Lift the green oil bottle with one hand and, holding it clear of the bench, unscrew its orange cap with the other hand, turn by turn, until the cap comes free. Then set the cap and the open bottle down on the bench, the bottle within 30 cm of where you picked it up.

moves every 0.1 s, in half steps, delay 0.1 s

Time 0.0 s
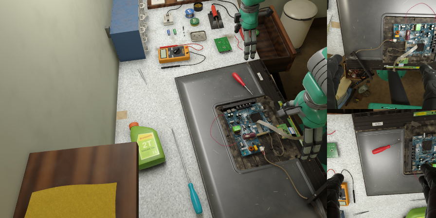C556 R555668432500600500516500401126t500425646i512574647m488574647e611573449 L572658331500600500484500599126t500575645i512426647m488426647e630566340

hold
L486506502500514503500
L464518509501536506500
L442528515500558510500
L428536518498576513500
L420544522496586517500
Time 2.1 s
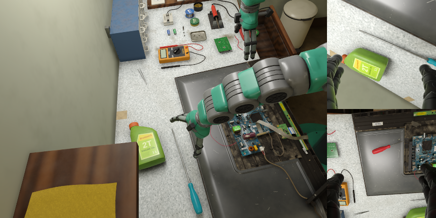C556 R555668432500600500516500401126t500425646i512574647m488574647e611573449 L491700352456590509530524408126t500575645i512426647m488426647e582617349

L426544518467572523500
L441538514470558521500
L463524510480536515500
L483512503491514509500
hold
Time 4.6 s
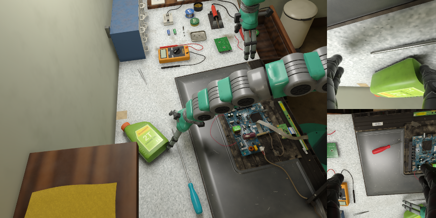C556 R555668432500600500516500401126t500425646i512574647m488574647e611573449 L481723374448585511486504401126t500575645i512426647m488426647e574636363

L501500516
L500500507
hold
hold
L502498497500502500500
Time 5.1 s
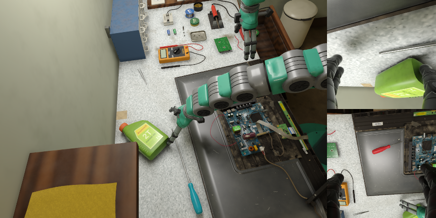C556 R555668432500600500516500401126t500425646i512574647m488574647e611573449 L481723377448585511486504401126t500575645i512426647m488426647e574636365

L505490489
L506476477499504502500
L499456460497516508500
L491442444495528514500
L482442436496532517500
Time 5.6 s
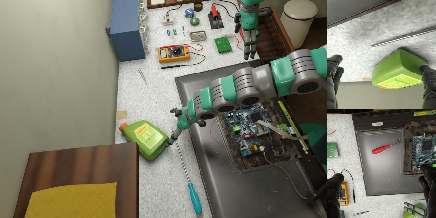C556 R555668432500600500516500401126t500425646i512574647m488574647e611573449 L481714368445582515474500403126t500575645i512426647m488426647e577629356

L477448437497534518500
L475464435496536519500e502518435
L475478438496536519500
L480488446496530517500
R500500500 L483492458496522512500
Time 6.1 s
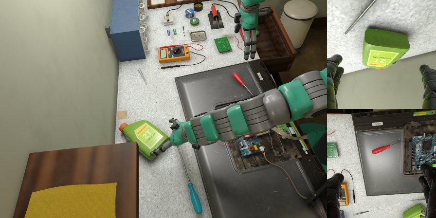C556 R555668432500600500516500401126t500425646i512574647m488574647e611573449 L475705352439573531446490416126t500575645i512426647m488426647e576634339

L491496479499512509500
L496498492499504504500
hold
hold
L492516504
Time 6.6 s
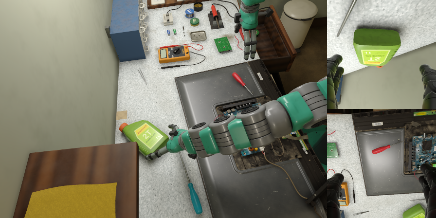C556 R555668432500600500516500401126t500425646i512574647m488574647e611573449 L473705349439571534442488420126t500575645i512426647m488426647e576636337

L483532513
L477548518500502500500
L472554522
L470550521
L475550521
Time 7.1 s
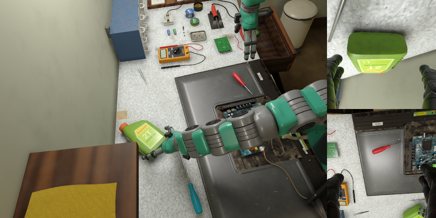C556 R555668432500600500516500401126t500425646i512574647m488574647e611573449 L467716354439572534441488420126t500575645i512426647m488426647e570652341

L478540521
L481534516502500501500
L483522513
L487520511
L493510507
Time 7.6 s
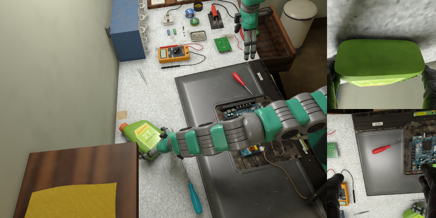C556 R555668432500600500516500401126t500425646i512574647m488574647e611573449 L462725359440572535441489420126t500575645i512426647m488426647e566665343

L497502500
hold
hold
Lt500497500i500503500m500503500
Lt500495500i500505500m500505500
Lt500495500i500505500m500505500
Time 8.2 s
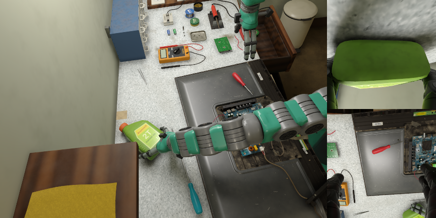C556 R555668432500600500516500401126t500425646i512574647m488574647e611573449 L462725359439571535441488420126t500573646i512428647m488428647e566665343

Lt500496500i500504500m500504500
Lt500496500i500504500m500504500
Li500504500m500505500
Lt500497500i500504500m500499500
Lt500502500i500504500m500499500
Lt500501500i500499500m500501500
Lt500487503i500510502m500513502
Lt500470503i500521503m500524503
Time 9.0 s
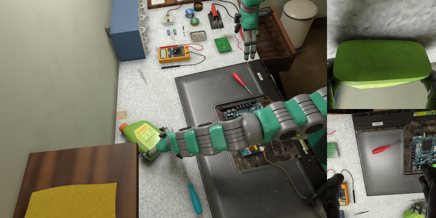C556 R555668432500600500516500401126t500425646i512574647m488574647e611573449 L462725359439571535441488420117t500568645i512436647m488434647e566665343

Lt500459501i500531502m500532503
Lt500462501
Lt500462500i500532501m500534502
L500500500t500463500
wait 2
R492492497496522499500t500505500i500495500m500495500 L506480495
R486486492491544499500t500511500i500489500m500489500 L514462488
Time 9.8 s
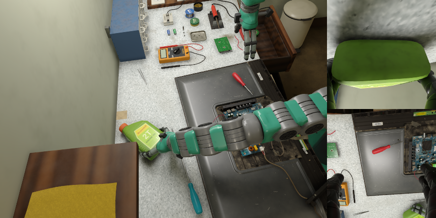C556 R554667432500600499509499400126t500426646i512572647m488572647e611573449 L462724358439571535441488420110t500563646i512437647m488435647e567664343

R481482489488560496500t500511500i500489500m500489500 L524448487497496500500e521434512
R478480489487568493500t500510499i500489499m500489499 L533448492497494498500
R477478491487566493500t500507500i500489500m500489500 L537448497496492499500
R478480489487560493500t500506500i500489500m500489500 L540462502494490498500
R483484490489554492500t500506500i500488500m500488500 L543466506493488500500
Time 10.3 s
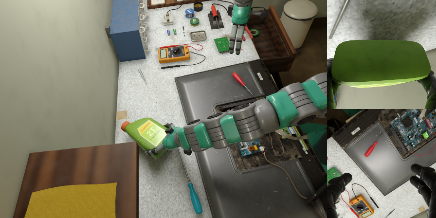C556 R549662429501599487453489413095t500441646i512554647m488554647e606573452 L471711356436571529446485417110t500563646i512437647m488435647e575642345

R483484490490554490500t500506500i500489500m500489500 L544468507492490501500
R480482490490558490500t500507500i500489500m500489500 L548474512492492504500
R480482490488560489500t500508500i500490500m500490500 L552476513491492506500
R478480489489564485500t500509500i500495500m500495500 L558474512489496512500e556446491
R477478488487570481500t500509500i500496500m500496500 L562472513489500519500e566460476
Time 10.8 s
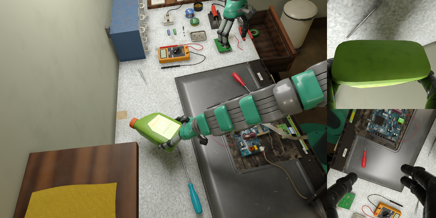C556 R543657426502597476413490452069t500452646i512539647m488539647e602575454 L484703358429568517455474414110t500563646i512437647m488435647e588623344

R473476486486574478500t500509500 L567474516491506523500
R473474486486578475500t500500499i500496500m500496500 L568474514491512526500
R472474485485580470500t500511498i500488498m500488498 L565476512495518528500e573518422
R472474485484580467500t500503500i500500499m500500499 L560478513497522528500e569538414
R472476485486578465500i500503500m500503500 L553478511500524527500e568552411
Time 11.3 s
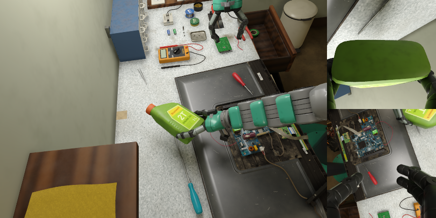C556 R536649422504592461404514523050t500464645i512531646m488531646e595579458 L501696362416550522455458421110t500563646i512437647m488435647e606622328

R472474487488576465500 L547478509503524527500e562556417
R475478487488572462500 L544482507506524526500e549552424
R472478485486570461500 L544482504509524526500e537540431
R473476483487570456500 L544480504510526524500e520520441
R474476481488572455500e470522511 L544486507514528522500e497502453
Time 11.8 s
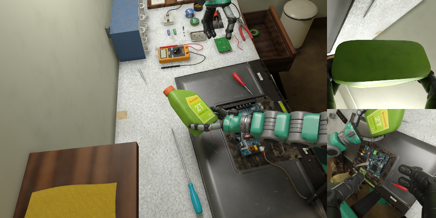C556 R528642418505585447450548572057t500462646i512537646m488537646e587586460 L513689364413527542450450429110t500563646i512437647m488435647e617632310

R476482475489572450500e471516513 L541490505518528520500e480496463
R479482470490570449500e473518513 L540494506522528518500e475504470
R481486464491568447500e475520504 L539494503523526516500
R485492462492568445500e480518500 L536494501523526516500
R490496463495568445500 L532492500524526517500
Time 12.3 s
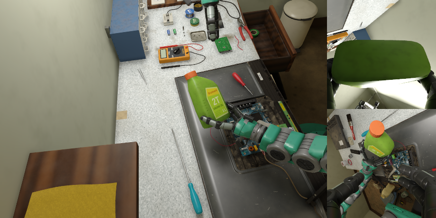C556 R523638409506577437529559575058t500462646i512537646m488537646e580591461 L524684367423504564442454433110t500563646i512437647m488435647e613633301

R496502460499568443500 L529494501526524516500
R503506461502564445500 L528494503526522516500
R504508466504554454500 L523494502522520513500
R503506475503542465500 L519498501516516509500
R500504486501522481500 L508500499509508504500
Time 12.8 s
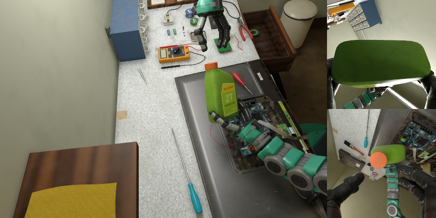C556 R523639400506575434584532544058t500462646i512537646m488537646e580591456 L532681368437482576435460436110t500563646i512437647m488435647e607642298

R501500496501506496500 L501502498503502502500
hold
L498502499
hold
hold
L498500499
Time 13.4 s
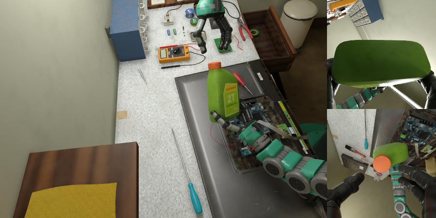C556 R523639399506575435586530542058t500462646i512537646m488537646e580591456 L532682368438480576434460436110t500563646i512437647m488435647e606643298

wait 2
R498502499
R499510492
R499522484498500499500
R498530479
R499534477498500499500
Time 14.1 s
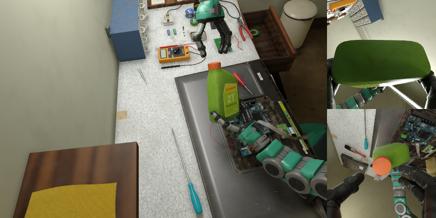C556 R522643396506575434586530542058t500462646i512537646m488537646e580593454 L532682368438480576434460436110t500563646i512437647m488435647e606643298

R500530476
R501524481
R502518484
R501512488
R500506493
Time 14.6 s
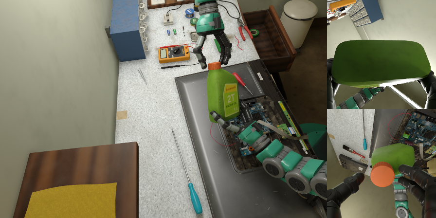C556 R523649391507574434586530542058t500462646i512537646m488537646e579594451 L532682368438480576434460436110t500563646i512437647m488435647e606643298

hold
hold
R500502500
Lt500464500i500533501m500535502
hold
Rt500505500i500495500m500495500
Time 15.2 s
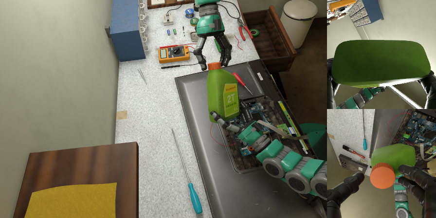C556 R523650391506575434586530542058t500462646i512537646m488537646e579594451 L532682368438480576434460436110t500563646i512437647m488435647e606643298

hold
Rt500505500i500495500m500495500
Rt500505500i500495500m500495500
Rt500505500i500495500m500495500
Rt500505500i500495500m500495500
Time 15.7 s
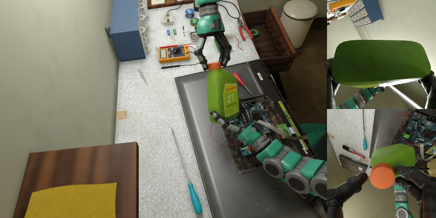C556 R523650391506575434586530542043t500469646i512530647m488530647e579594451 L532682368438480576434460436110t500563646i512437647m488435647e606643298

Rt500506500i500495500m500495500
Rt500506500i500495500m500495500
Rt500506500i500495500m500495500
Rt500502500i500499500m500499500
Rt500514495i500490497m500491497
Rt500526488i500481493m500481493
Rt500534483i500473490m500474490
Rt500532484i500474490
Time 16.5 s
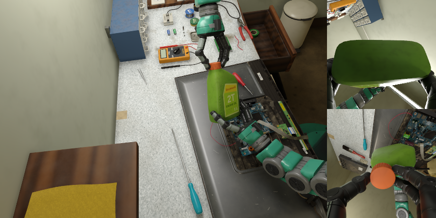C556 R523650391507575434586530542030t500477645i512525646m488524646e579594451 L532682368438480576434460436110t500563646i512437647m488435647e606643298

Rt500532484i500473490m500474490
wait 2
Lt500482502i500517502m500518503
Lt500501500i500500501m500500501
Li500499500m500499500
Lt500501500i500499500m500499500
Lt500501500i500499500m500499500
Lt500502500i500498500m500498500
Lt500506501i500492500m500494500
Lt500509500i500492500
Li500495500
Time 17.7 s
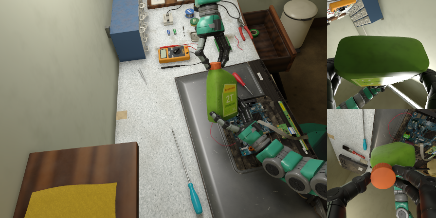C556 R522650391506575434586530542030t500477645i512525646m488524646e579594451 L532682368438480576434460436125t500570646i512429647m488428646e606643298

Lt500503499
hold
hold
R501500498502500501500 L499500504498498496500
R503498500506500502500 L499500512495494494500
R506498499510498503500 L501498523489490487500
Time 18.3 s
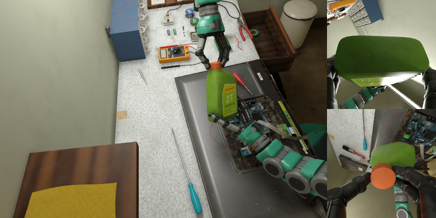C556 R523650391506575435586530542030t500477645i512525646m488524646e580593450 L531682369437482575435461435126t500575645i512426647m488426646e607642299

R507500500515496506500 L503494530487488481500
R508502499517498507500 L504494532486486478500
R508502499517498507500 L501494533485486477500
R511502495517496507500 L501490533485488477500
R511502495517496507500 L501490533485488477500e534456524
